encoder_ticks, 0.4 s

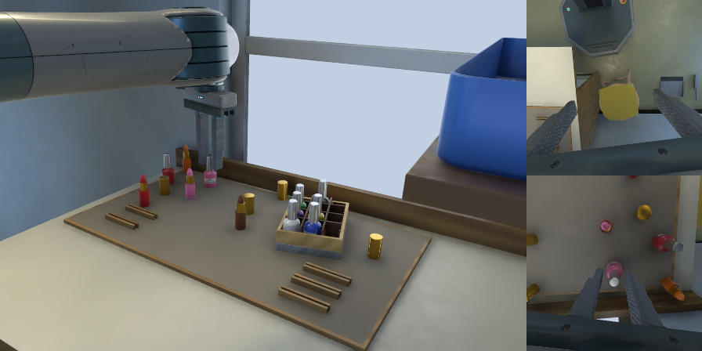R joints 92 35 -97 66 -86 85 -128, 752 -318 69, 0 0 -100, 37 93 0, 38. L joints 116 26 -73 128 -55 96 -72, 355 73 325, 0 0 -100, 0 100 0, 128. Torso joints 616. Base. Camera -109 -792 419, 87 34 -36, 38 -92 3
3092,2446,944,2794,1064,3012,596,38,3364,2343,1212,3508,1427,3139,1227,128,616,0,0,2048

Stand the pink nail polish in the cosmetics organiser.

3092,2446,943,2794,1064,3011,595,1,3364,2343,1212,3508,1427,3139,1227,128,616,0,0,2048
